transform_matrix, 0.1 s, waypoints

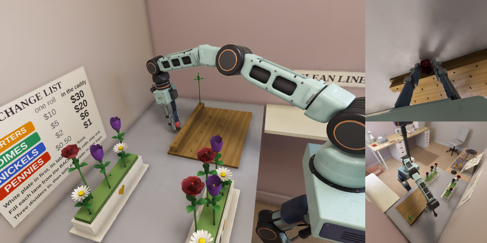R 619 -262 48, -18 2 -98, -12 -99 0, 38. Base. Camera 252 527 615, 32 -78 -54, -94 -33 -8
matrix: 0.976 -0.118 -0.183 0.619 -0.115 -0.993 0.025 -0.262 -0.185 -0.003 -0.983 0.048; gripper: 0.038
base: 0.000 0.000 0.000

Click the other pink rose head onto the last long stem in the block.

matrix: 0.995 -0.084 -0.051 0.616 -0.082 -0.996 0.039 -0.284 -0.054 -0.035 -0.998 0.107; gripper: 0.037
base: 0.001 0.000 0.000
